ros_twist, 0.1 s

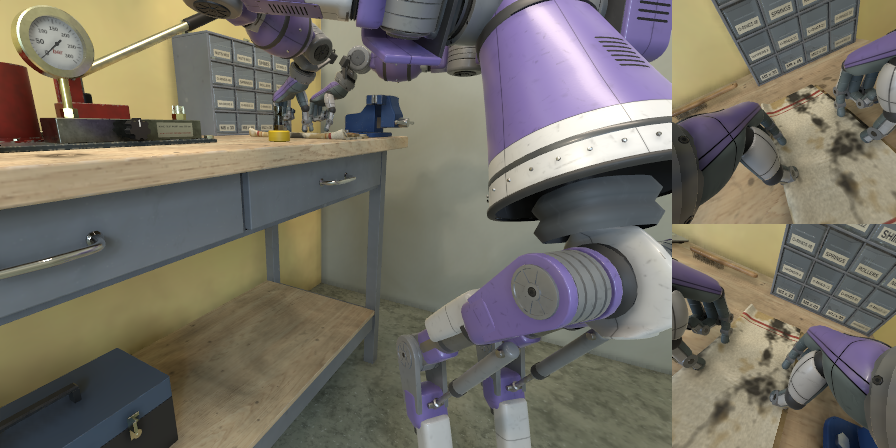R 584 227 931, -18 17 -97, 72 69 -1, 23, tips 15 20 124, 15 74 125, 7 43 74, -10 40 66. L 501 310 930, 16 -18 -97, -72 -69 2, 23, tips 15 -20 124, 15 -74 125, 6 -43 74, -10 -40 66. Camera -492 464 939, 93 -25 -27, -26 -97 1

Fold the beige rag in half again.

right_twist: {linear: {x: 0.000, y: 0.000, z: -0.091}, angular: {x: -0.03, y: 0.08, z: 0.00}}
right_gripper: {position: 0.023}
right_thumb: {thumb_x: 0.000, thumb_y: 0.000, thumb_z: 0.000}
right_index: {index_x: 0.000, index_y: 0.000, index_z: 0.000}
right_middle: {middle_x: 0.000, middle_y: 0.000, middle_z: 0.000}
right_ring: {ring_x: 0.000, ring_y: 0.000, ring_z: 0.000}
left_twist: {linear: {x: -0.001, y: 0.001, z: -0.081}, angular: {x: -0.04, y: 0.08, z: 0.09}}
left_gripper: {position: 0.023}
left_thumb: {thumb_x: 0.000, thumb_y: 0.000, thumb_z: 0.000}
left_index: {index_x: 0.000, index_y: 0.000, index_z: 0.000}
left_middle: {middle_x: 0.000, middle_y: 0.000, middle_z: 0.000}
left_ring: {ring_x: 0.000, ring_y: 0.000, ring_z: 0.000}
